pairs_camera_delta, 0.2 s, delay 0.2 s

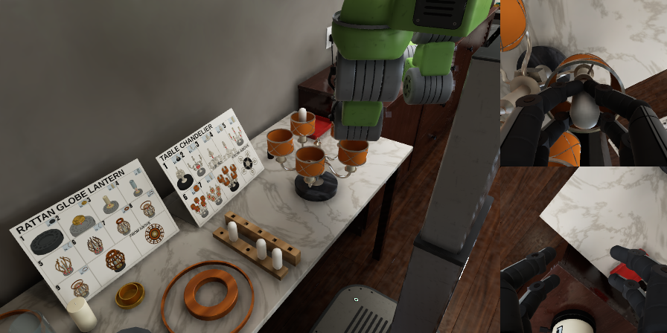R 540 -372 1428, 8 81 58, -99 11 -2, 60, tips 19 -38 147, 18 38 147, -18 38 146, -18 -38 147. L 357 -178 1331, 7 82 57, 95 -22 21, 0, tips 19 7 146, 18 -8 146, -18 -7 146, -18 10 146. Base. Camera 923, -8 -81 -58

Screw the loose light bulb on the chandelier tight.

R: rotation rx=+0.1 ry=+0.0 rz=-0.1 grip=+1 index index_x=+0 index_y=+0 index_z=+0 middle middle_x=+0 middle_y=+0 middle_z=+0 ring ring_x=+0 ring_y=+0 ring_z=+0 | L: position x=+0 y=+0 z=+0 rotation rx=+3.6 ry=+40.9 rz=+29.1 thumb thumb_x=-1 thumb_y=-7 thumb_z=-4 index index_x=+0 index_y=+12 index_z=-5 middle middle_x=+0 middle_y=+12 middle_z=-5 ring ring_x=+0 ring_y=-12 ring_z=-5 | base forward=+0 left=+0 turn_left=+0.0
